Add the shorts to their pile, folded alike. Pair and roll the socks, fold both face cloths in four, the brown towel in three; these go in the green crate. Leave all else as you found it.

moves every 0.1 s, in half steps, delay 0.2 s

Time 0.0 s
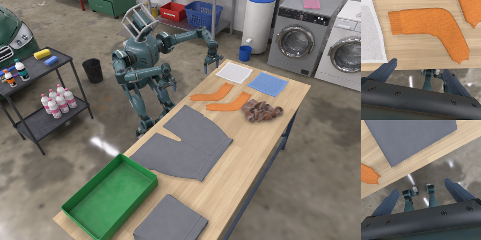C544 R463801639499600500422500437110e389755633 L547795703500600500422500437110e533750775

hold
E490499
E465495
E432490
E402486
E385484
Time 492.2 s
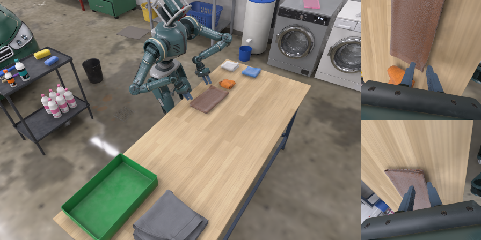C544 R502824650553584488434549557030e401799657 L544823697544584468437554555028e580758754

L500496500501500502503
L500500500
hold
hold
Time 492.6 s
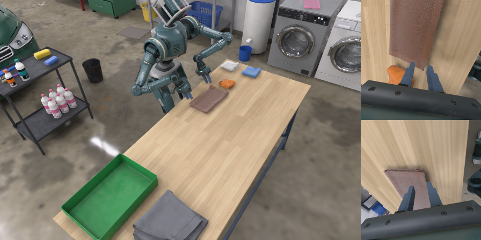C544 R502822650549586490433545558030e405800654 L543821697541586470435550557031e581756755

hold
R503504500500502507500 L502504496505500506500
R507510500502502516504 L506508491510500513503
R513512498504504522500 L509512488513500518500
R514514499506504525503e566510471 L509516488516502521505
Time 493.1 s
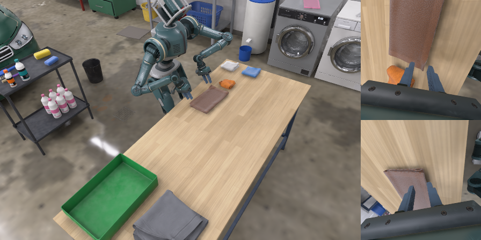C544 R502823650547587490432544559030e406801654 L543822696539587471434548557031e581756755

R513516500506504528500e567500462 L507518490517502522500
R510520500504504529500e564494459 L506518488516500525500
R510520500503504528500e558492461 L503520490516500525500
R509522498505504524500e549490468 L502522493513500520500
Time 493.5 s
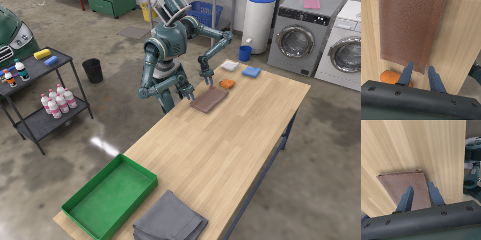C544 R505826650530595492427529562037e420803648 L545825694526595482428531562036e581755757

R507522500504502519500e536492478 L502522496511500514500
R504522502504500515500e526494485 L502522496508500511500
R503518500501500512500e519494488 L500520497506500508500
R502516499502502509500e513494490 L499516498505500506500
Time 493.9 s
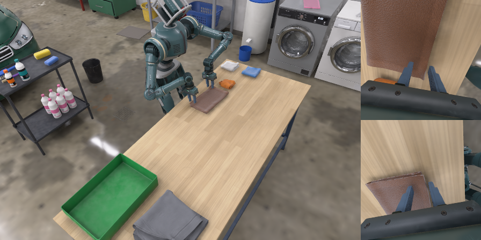C544 R507831650513599494425513564037e431801641 L546830692511599492425513564036e581757757

Re508496494 L499508498
R500504500501500502500 L502502499501500502500
hold
hold
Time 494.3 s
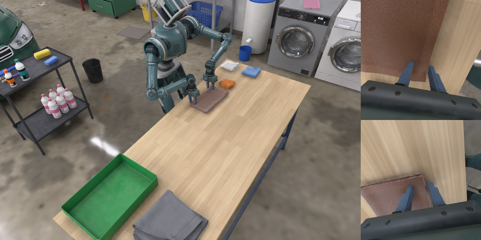C544 R508834650506600495424507565037e434800639 L546833692506600495424507565036e580759756

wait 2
L500502500
R500502500 L500504500
R500504500 L500504500
L500504500
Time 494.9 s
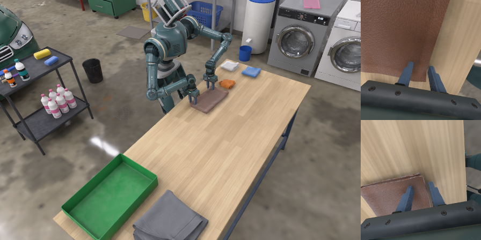C544 R508834650506600496424507565037e434800639 L546833692505600496424507565036e580759756

R500504500
L500504500
hold
R500504500 L500504500
